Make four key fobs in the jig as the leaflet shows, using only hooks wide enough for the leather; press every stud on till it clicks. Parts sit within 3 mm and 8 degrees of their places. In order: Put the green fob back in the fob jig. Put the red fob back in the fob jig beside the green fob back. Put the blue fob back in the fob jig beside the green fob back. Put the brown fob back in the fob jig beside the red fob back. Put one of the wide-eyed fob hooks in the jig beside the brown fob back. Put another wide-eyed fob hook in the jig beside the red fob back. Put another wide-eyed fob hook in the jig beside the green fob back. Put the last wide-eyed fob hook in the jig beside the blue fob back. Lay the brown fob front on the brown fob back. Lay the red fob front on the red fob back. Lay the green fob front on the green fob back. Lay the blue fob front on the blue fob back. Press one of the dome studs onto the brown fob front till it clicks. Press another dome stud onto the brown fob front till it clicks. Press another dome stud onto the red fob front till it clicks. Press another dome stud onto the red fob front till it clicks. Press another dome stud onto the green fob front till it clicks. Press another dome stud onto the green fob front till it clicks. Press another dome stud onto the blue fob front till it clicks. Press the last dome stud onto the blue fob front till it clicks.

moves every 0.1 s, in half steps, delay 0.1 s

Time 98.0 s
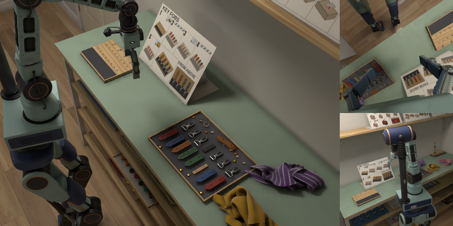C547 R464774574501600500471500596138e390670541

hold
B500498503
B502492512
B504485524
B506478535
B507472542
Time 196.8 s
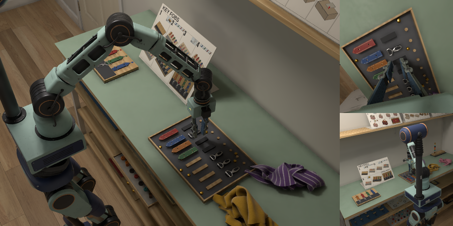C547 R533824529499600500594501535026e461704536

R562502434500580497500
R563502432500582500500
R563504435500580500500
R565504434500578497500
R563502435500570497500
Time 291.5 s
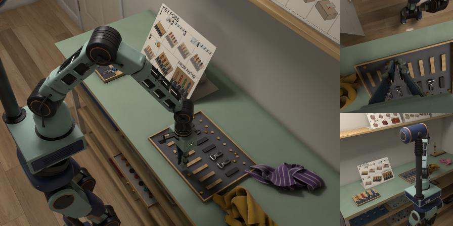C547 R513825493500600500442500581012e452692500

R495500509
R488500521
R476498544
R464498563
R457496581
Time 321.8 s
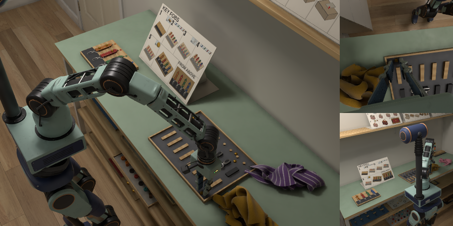C547 R532831466500600500432500573021e463710484

R500516500
R500510500
hold
R500502500
R500502500500500500486
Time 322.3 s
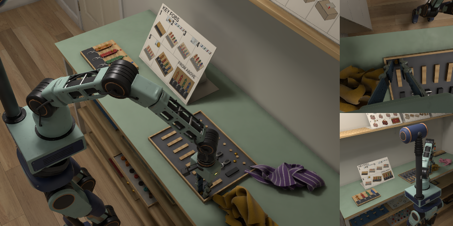C547 R532834466500600500432500573021e464711484

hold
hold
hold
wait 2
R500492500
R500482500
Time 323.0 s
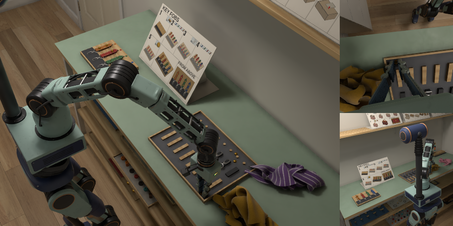C547 R532834466500600500432500573012e464712484

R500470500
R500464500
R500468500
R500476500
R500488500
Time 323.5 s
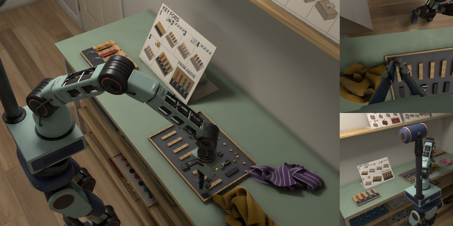C547 R532827467500600500432500573013e462708485

hold
hold
R495500509
R487498523
R474498546500502500500
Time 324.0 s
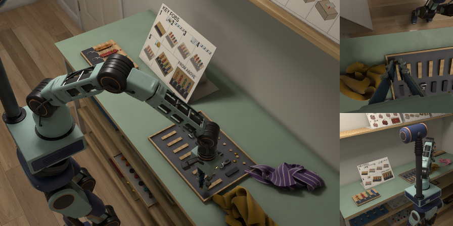C547 R531825467500600500432500573012e461707485

R464496566
R453496583500502500500
R446496595
R445496597502502501500
R445496599500502503500
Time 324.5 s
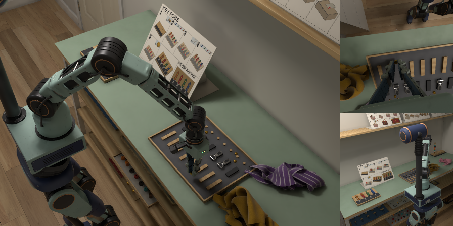C547 R521825486501600500433501574012e456697495

R446496598500502503500
R446496598502502501500
R446496598502504501500
R445496597
R444498598
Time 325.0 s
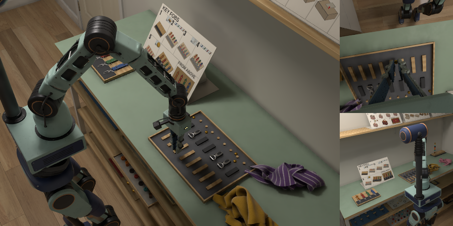C547 R507824513501600500435501576012e449688509

R446498598500502500500
R446496598
R448496596502502501500e478488538
R446496598502502501500e479492537
R445498597502502501500
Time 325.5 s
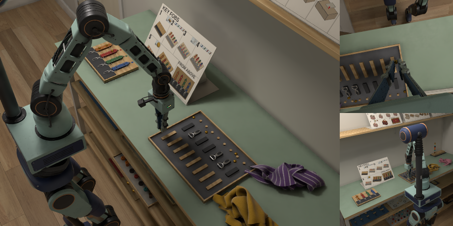C547 R492823540501600500436501577012e442684522

R446496598502502501500
R448496596502502501500
R446498598500502500500
R445498599500502500500
R445498597502502501500
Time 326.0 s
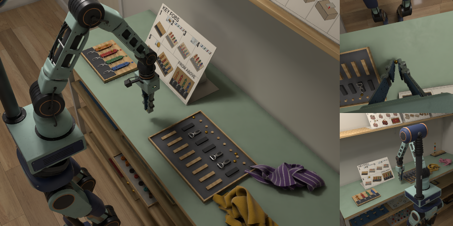C547 R478822567501600500438501578012e436682535

R446498595502502501500
R448496596502502501500
R445496599500502500500
R445498599500502500500
R445498599502502501500
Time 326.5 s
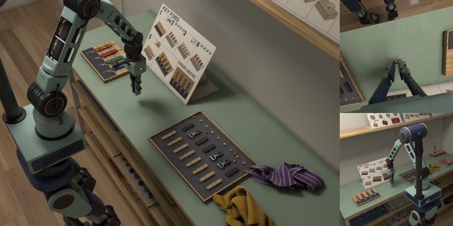C547 R463821594500600500440501580012e430684548

R448498596502502501500
R446496598502502501500
R446498598500502500500
R446498598501502498500
R446498598503502500500
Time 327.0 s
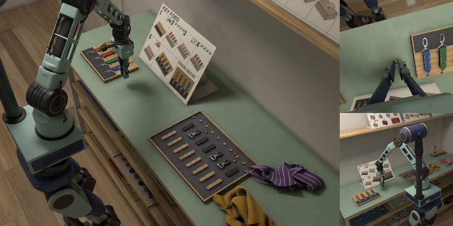C547 R448820621500600499441501581012e425690563

R446498598502502501500
R446498598502502501500
R445498599501502498500
R448498596501502498500
R447498593
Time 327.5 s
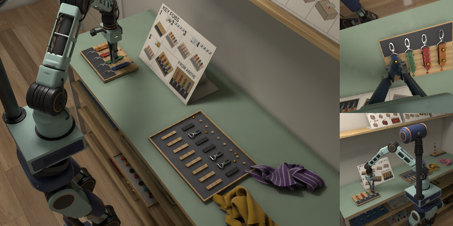C547 R434820648500600499443501582012e418701578

R453504585502502501500
R461510573
R473514550
R486516525
R495510509
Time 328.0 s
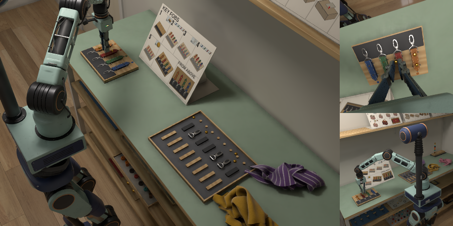C547 R423821669500600499444501583012e412716590

hold
R500500500
hold
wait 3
R500506500
R499512502
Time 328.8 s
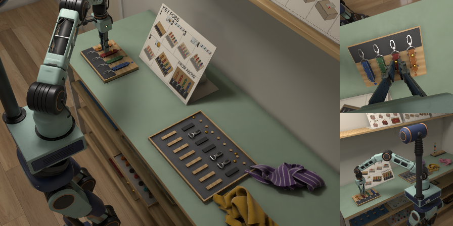C547 R422822670500600500444500583012e412717591

R499518502
R499520502
R500520500
R500518500
R500514500
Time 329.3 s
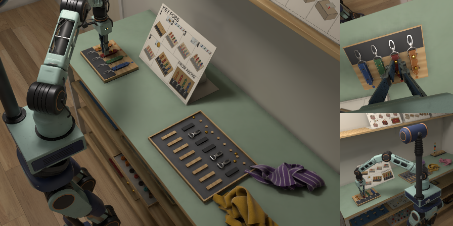C547 R422827670500600500444500583012e412719592

R500510500
R500510500
hold
R500502500
R500494500
hold
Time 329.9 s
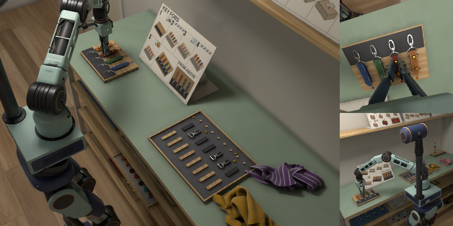C547 R422828670500600500444500583012e412720592

hold
R500498500
hold
hold
hold
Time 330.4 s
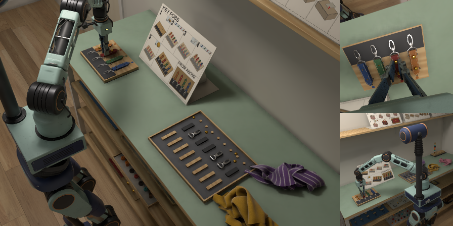C547 R422827670500600500444500583012e412719592

hold
R500504500
R500506500
R500506500
R500502500501500498514
R500502500500500500509
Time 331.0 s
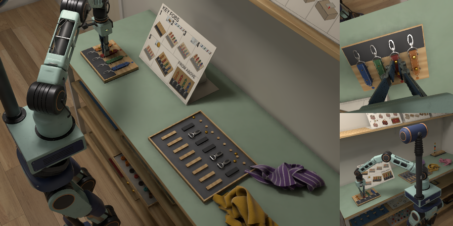C547 R422828670500600500444500583012e412720592

R500500500500500500500
R500502500
hold
hold
R500492500e507498498
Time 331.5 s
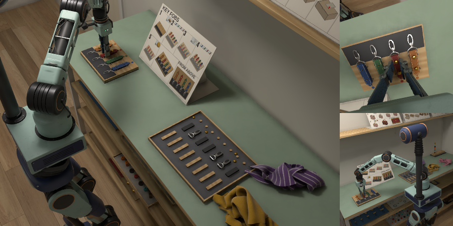C547 R422828670500600500444500583021e412719592

R501480498
R510464490500504500500
R520456478500508500500
R539470457500514500500
R555490436500522500500
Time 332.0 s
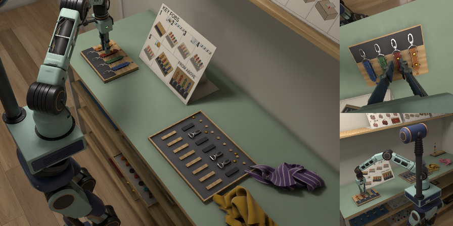C547 R424821668500600500447500585021e413714589

R568502423499528502500
R569504422499530502500
R568504423498532499500
R569504422498532499500
R568504419499532502500
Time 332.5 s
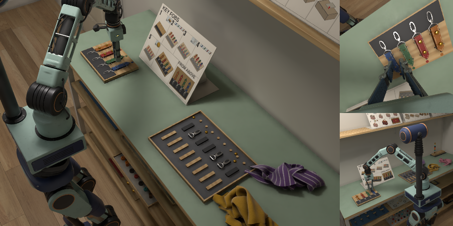C547 R441821648500600500469500595021e419702578

R573506420499532502500
R570506423498532499500
R572506421498532499500
R572504421500532500500
R575504424500532500500
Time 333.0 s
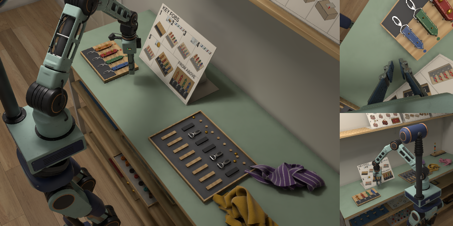C547 R459822627500600500499500600021e426696569

R574504425497532500500
R574506425497530500500
R574506428500530500500
R578506426498532499500
R574506428498532499500
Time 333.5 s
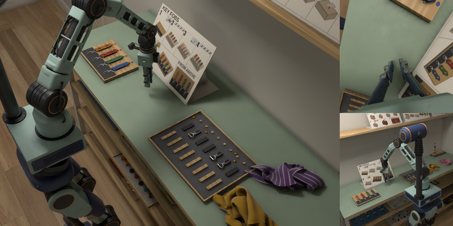C547 R480824606500600500529500596021e434694561

R575506429500532500500
R578506429500532500500
R578506429498530499500
R577506431498532499500e541516474
R580506430500532500500e544518473
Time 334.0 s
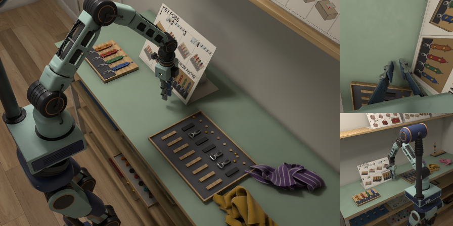C547 R500825586499600500556500583021e444697555

R580506430501532498500e541522476
R577508434500530497500e537524478
R568506439498526499500
R560504446500522500500
R541504464501514498500
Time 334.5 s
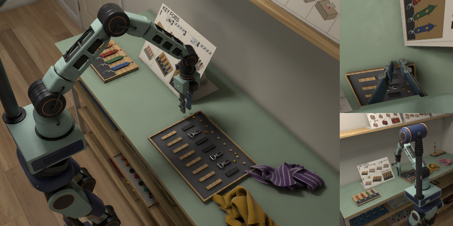C547 R521827567500600500577501564021e455703548

R523502480500506497500
R512500491498502499500
hold
hold
hold
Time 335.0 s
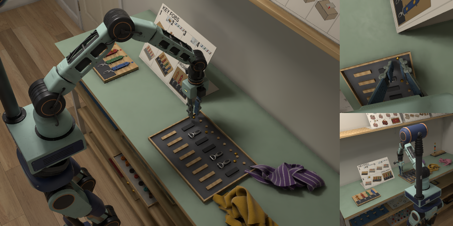C547 R527827562500600500581500558021e458706546

hold
R503504502
R506510505
R506516505
R505520504
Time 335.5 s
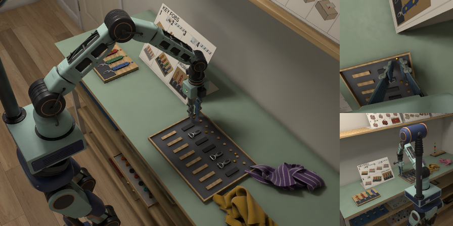C547 R528829562500600500581500558021e459707546

R503522500
R503520500
R500516500
R499512502
R500506500
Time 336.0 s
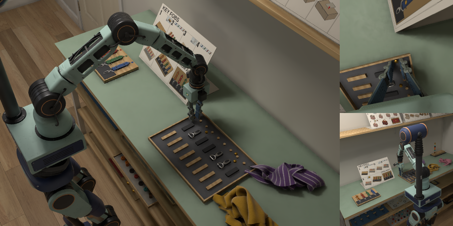C547 R529834563500600500581500558021e461710547

hold
R500504500500500500486
hold
hold
hold
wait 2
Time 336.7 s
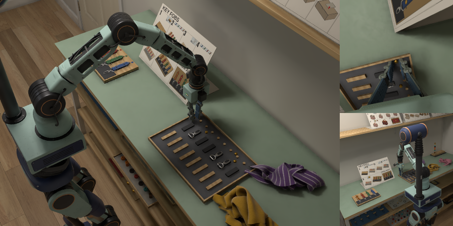C547 R529834563500600500581500558018e461710547

hold
hold
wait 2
R498494499
R498484499
R500470500
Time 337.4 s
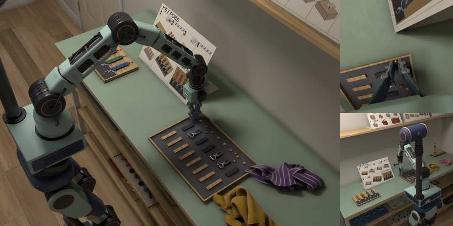C547 R528833563500600500581500558012e461710547

R500462500
R502466501
R502476501
R500488500
hold
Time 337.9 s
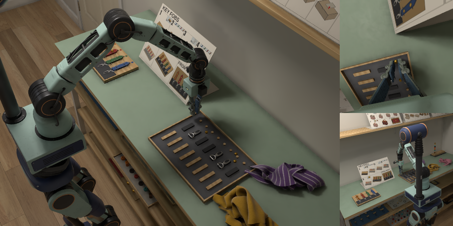C547 R529826563500600500581500558012e458706546

R500500500
hold
R499500502
R492500507500496500500
R483498515500490500500
R467496530500482500500
R450496545500474500500
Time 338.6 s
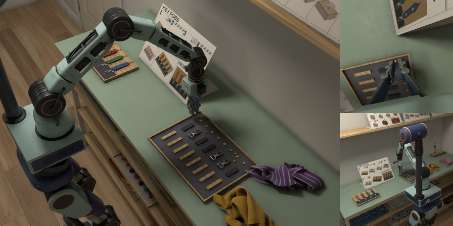C547 R527825564500600500579500561012e457705547

R434496558500468500500
R427494567500468500500
R423494572499468502500
R422494574499466502500
R424494575500466503500
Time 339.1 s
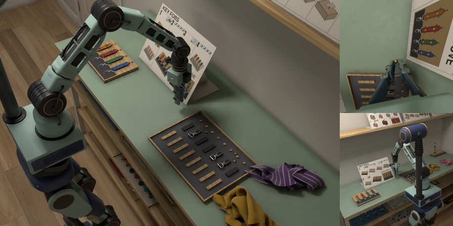C547 R510824580501600500559500580012e448699552

R426494575502466501500
R428496576502466501500
R430496577500466500500
R428494579500466500500
R430494580502468501500
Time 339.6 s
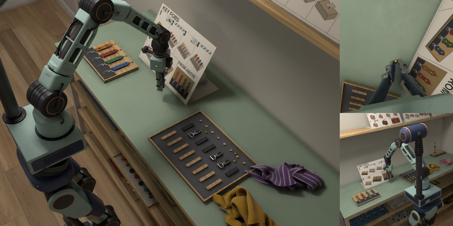C547 R490823601500600500530500595012e439696559

R430494580502466501500
R433496579500466500500
R432496581500466500500
R433496582502466501500
R433496582502468501500
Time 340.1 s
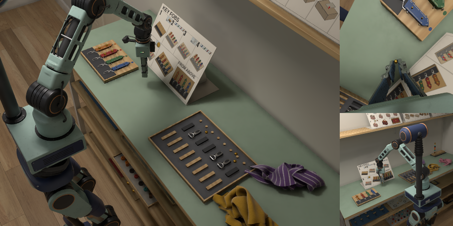C547 R471821623500600500499500600012e431697567

R433496582500468500500
R433496582500466500500
R434496581502466501500
R434496581502466501500
R438498576503468500500
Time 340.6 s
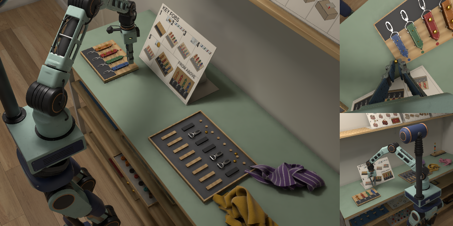C547 R453820646500600500468500595012e425704577

R443504570503470500500
R453508557500476500500
R470512538500484500500
R484514520502492501500
R494510508
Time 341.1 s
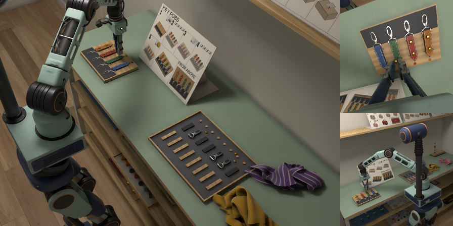C547 R440821663500600499446501584012e420714586

hold
hold
hold
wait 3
R500506500
R501512498
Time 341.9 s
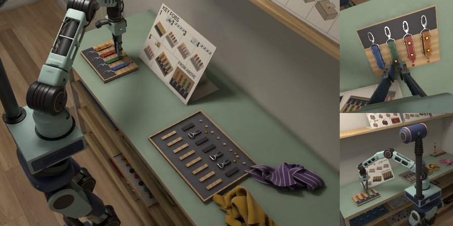C547 R439822664500600500445500583012e420715587

R501518498
R501520498
R500520500
R500518500
R500514500
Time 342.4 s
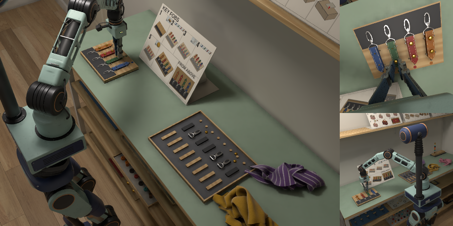C547 R439827663500600500445500583012e421717588

R498512499
hold
R500508500
R500500500498498499500
R500494500
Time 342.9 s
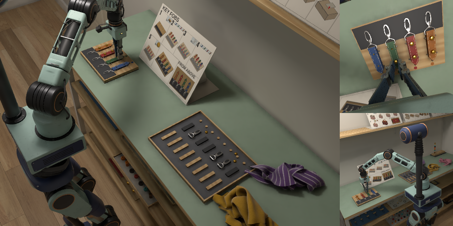C547 R439828664500600500445500583012e421717588

R500492500500500500500
hold
hold
hold
hold
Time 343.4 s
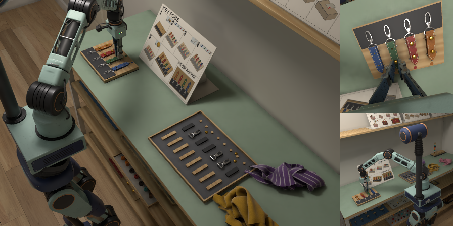C547 R439827663500600500444500583012e421717588

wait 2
R498504499
R498506499
hold
R500502500500500500514
R500502500500500500509
